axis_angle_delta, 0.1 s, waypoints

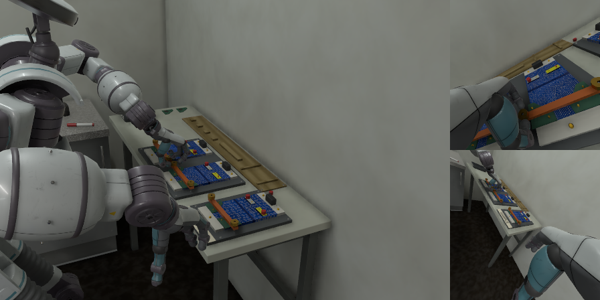R 297 -532 195, 0 0 -100, 83 56 0, 119, tips 21 -14 152, 30 130 154, 6 130 155. L 544 218 20, -1 -1 -100, -98 -18 1, 14, tips 24 -34 134, 26 -83 135, 9 -54 92. Base. Camera 41 -1286 824, 39 82 -42, 91 -42 2

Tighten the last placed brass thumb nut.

right position: 0.1 0.0 0.1; rotation: 0.79 -0.61 -0.03 0.1; thumb: 0.0 0.0 0.0; index: 0.0 0.0 0.0; middle: 0.0 0.0 0.0
left position: -0.1 0.0 0.0; rotation: 0.23 -0.10 0.97 4.1; gripper: 1.4; thumb: 0.0 0.0 0.0; index: 0.0 -0.1 0.0; middle: 0.0 0.0 0.0
base: 0.0 0.0 0.0
